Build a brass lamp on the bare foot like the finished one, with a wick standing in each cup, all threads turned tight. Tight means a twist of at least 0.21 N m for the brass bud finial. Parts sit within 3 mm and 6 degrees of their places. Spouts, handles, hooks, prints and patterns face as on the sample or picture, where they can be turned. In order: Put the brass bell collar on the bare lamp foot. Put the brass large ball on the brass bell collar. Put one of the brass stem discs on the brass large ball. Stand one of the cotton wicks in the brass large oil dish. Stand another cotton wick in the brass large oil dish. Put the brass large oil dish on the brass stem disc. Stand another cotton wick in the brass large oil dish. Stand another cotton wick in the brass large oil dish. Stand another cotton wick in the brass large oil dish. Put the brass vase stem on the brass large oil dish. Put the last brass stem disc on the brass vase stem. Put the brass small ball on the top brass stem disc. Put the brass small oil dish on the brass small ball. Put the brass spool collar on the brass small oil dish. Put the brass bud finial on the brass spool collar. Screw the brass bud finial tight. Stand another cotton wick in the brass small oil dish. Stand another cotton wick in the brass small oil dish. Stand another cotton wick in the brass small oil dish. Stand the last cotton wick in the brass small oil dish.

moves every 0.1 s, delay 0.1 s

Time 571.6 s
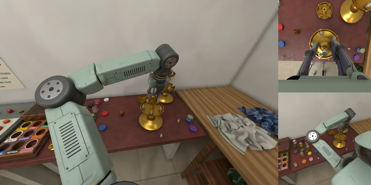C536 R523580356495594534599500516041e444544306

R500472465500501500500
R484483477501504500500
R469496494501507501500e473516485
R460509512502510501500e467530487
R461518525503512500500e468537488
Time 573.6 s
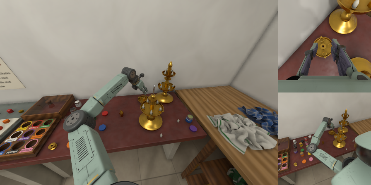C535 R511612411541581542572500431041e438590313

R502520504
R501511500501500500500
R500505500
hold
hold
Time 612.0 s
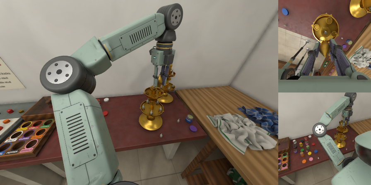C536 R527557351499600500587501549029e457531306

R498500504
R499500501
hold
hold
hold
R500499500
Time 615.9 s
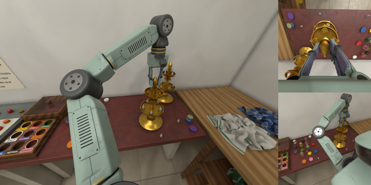C535 R523562358500600500400500496029e456542314

R499501500500554500500e499500500
R499501500500550500500e500500500
R499501500500531500500
hold
hold
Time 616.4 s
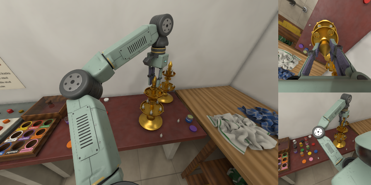C535 R523562358500600500433500574029e456543314

R500501500500500500500
R500501500500500500510
hold
hold
hold
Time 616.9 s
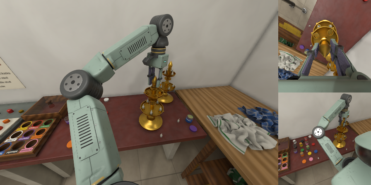C535 R523562358500600500434500575036e456543314

R500500500500499500500
R500500500500496500500
R500499500500490500500
R500499500500473500500
R500499500500457500500e499484490
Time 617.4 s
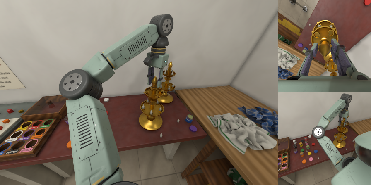C536 R523562358500600500425500566039e456542314

R500500499500451500500
R500500499500449500500
R500500500500450500500e500490493
R500500501500448500500e501494496
R500500500500448500500e500498499
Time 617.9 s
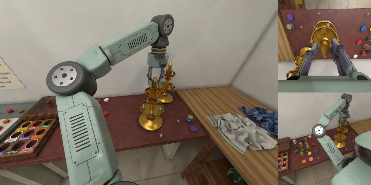C535 R523562358500600500402500478039e456535308

R500500500500449500500e500499499
R500500500500450499500e500502501
R500500500500449500500e500502501
R500500500500448500500e500501502
R501500500500449500500e500498499
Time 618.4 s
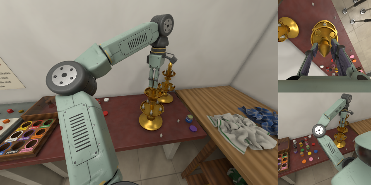C536 R523562358500600500464500407039e456535308

R500500500500450500500e500500499
R500500500500450500500e500503501
R500500500500449500500e500500500
R500500500500450500500e500499500
R500500500500449500500e500498499
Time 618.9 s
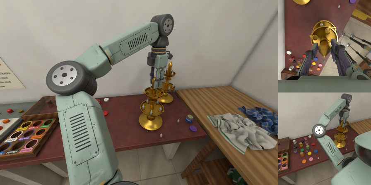C536 R523562358500600500556500417039e456534308

R500500500500450500500e500502501
R500500500500450500500e500499499
R500500500500450500500e500500500
R500500500500448500500e500500500
R500500500500450500500e500501501
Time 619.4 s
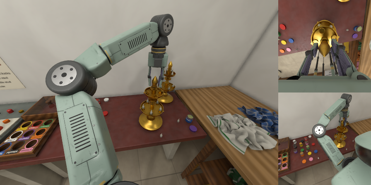C535 R523562358500600500600500500039e456534308

R500500500500449500500e500498499
R500500500500449500500e500499499
R500500500500448500500e500502501
R500500500500449500500e500500500
R500500500500450500500e500499500
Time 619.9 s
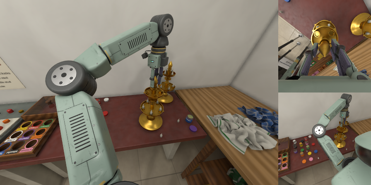C535 R523562358500600500557500582039e456534308

R500500500500449500500e500498499
R500500500500449500500
R500500500500452500500e501490492
R500499499500470500500
R500500500500489500500
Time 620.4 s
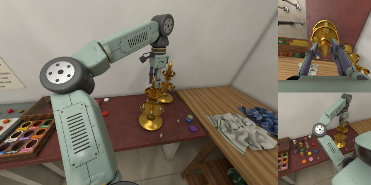C535 R523562358500600500470500595039e456531306

hold
R500500500500500500479
hold
hold
hold
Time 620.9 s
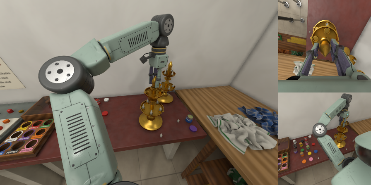C535 R523562358500600500466500594032e456531305

hold
hold
hold
hold
R500500499500523500500
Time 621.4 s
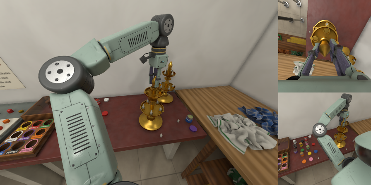C536 R523562358500600500466500594029e456531305

R500500499500544500500
R500500499500551500500e499519515
R500500499500552500500
R500500500499552500500
R500500500499552500500
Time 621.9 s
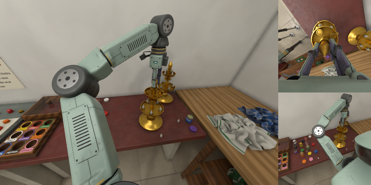C536 R523562358500600500546500589029e456538311

R500500500500551500500e502510507
R500500500500552500500e501504503
R500500500500551500500e500500500
R500500500500551500500e501499500
R500500500500551500500e500500500
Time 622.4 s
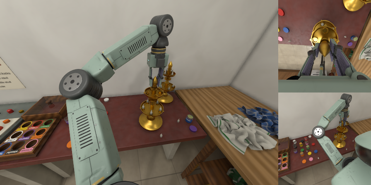C535 R523562358500600500599500511029e456542314

R500500500500552500500e501500501
R501500500500551500500e501499500
R501500500500552500500e501499500
R501500500500551500500e501499500
R501500500500552500500e500500500
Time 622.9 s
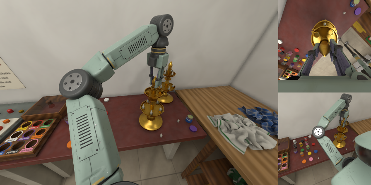C535 R523562358500600500564500423029e456542314

R501499500500551500500e501500500
R501499500500552500500e501500500
R501499499500552500500e500500500
R501499499500552500500e500499500
R501499499500552500500e500500500
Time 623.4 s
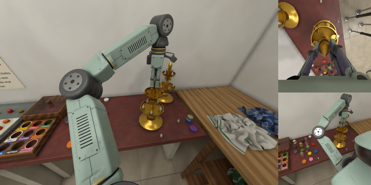C536 R523562358500600500472500404029e456542313

R501499499500552500500e500500500
R501499499500553500500e500500500
R501499499500551500500e500500500
R501499499500551500500e500500500
R501499499500552500500e500500499
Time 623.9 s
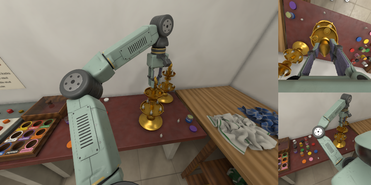C536 R523562358500600500405500470029e456543314

R501499499500552500500e500500499
R501499499500551500500e500500500
R500499499500552500500e499500500
R500499499500549500500e499499499
R500499499500531500500
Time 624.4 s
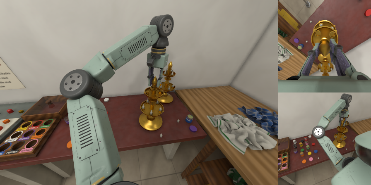C536 R523562358500600500421500562029e456543314

hold
hold
R500499499500500500500
R500499499500500500510
hold
hold
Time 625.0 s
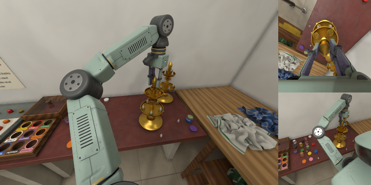C536 R523562358500600500434500575029e456543314

hold
hold
R500501500500496500500
R500501500500489500500
R500501500500473500500
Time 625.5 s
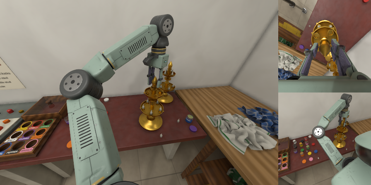C535 R523562358500600500432500573039e456543314

R500500500500457500500
R500500500500451500500
R500500500500450500500e499481486
R500500500500450499500e499488491
R500499500501448500500e500495496
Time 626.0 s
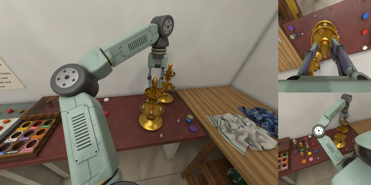C536 R523563358500600500400500507039e456536309

R500500501500449500500e501502502
R500500500500448500500e500499499
R500500500500449500500e499500499
R500500500500449500500e500500500
R500500500500450500500e500502501
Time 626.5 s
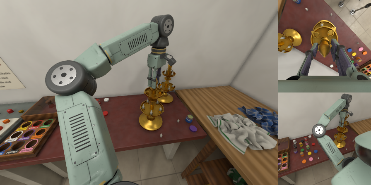C535 R523562358500600500439500421039e456534308

R500500500500448500500e499499499
R500500500500449500500e499500500
R500500500500449500500e500502501
R500500500500449500500e500500499
R500500500500449500500e500499499
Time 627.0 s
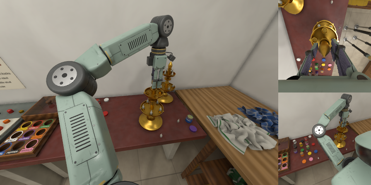C535 R523562358500600500530500405039e456535308

R500500500500449500500e500499499
R500500500500448500500e500502502
R500500500500450500500e500499499
R500500500500449500500e500500500
R500500500500449500500e500500500
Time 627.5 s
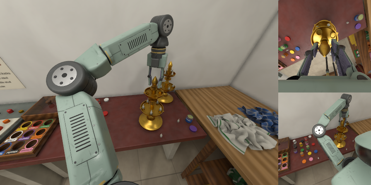C536 R523562358500600499596500471039e456534308

R500500500500450500500e500501501
R500500500500450500500e500498499
R500500500500449500500e500499500
R500500500500450500500e500502502
R500500500500449500500e500500500
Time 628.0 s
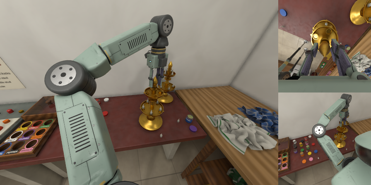C535 R523562358500600500578500563039e455534308

R500500500500449500500e500502502
R500500500500449500500e501498499
R500500500500448500500
R500500500500453500500e501489492
R500499499500471500500
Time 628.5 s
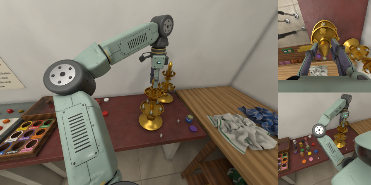C536 R523562358500600500492500600039e456532306

R500500500500490500500
hold
R500500500500500500478
hold
hold
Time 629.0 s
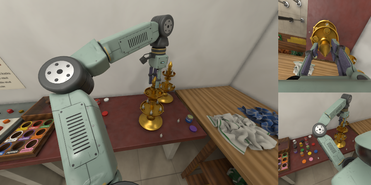C535 R523562358500600500466500594038e456531305

hold
hold
hold
hold
hold
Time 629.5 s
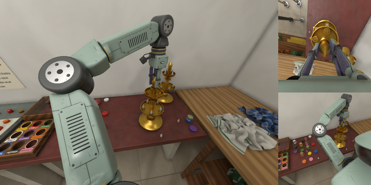C536 R523562358500600500466500594029e456531305

R500500500500522500500
R500500500500544500500
R500500500500551500500e499520514
R500500500500552500500
R500500500500551500500
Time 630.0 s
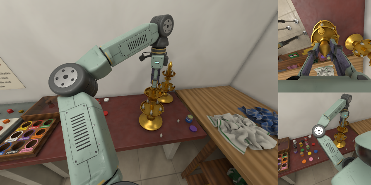C536 R523562358500600500527500596029e455536309

R500500500500552500500
R501500500499551500500
R501500500499551500500e502504504
R500500500500552500500e500499500
R500500500500552500500e500498499
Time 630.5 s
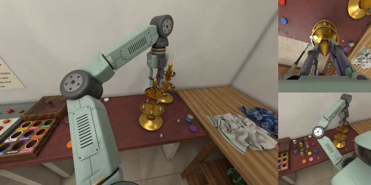C536 R523563358500600500595500531029e456543314

R501500500500551500500e501499500
R501500500500552500500e501499500
R501500500500552500500e501500500
R501500500500551500500e500500500
R501500499500552500500e500500500
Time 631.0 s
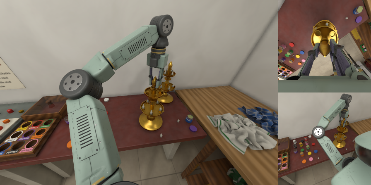C535 R523562358500600500578500438029e456542314

R501500499500551500500e500500500
R501499499500552500500e500500500
R501499499500553500500e500500500
R501499499500553500500e500499499
R501499499500552500500e500499499
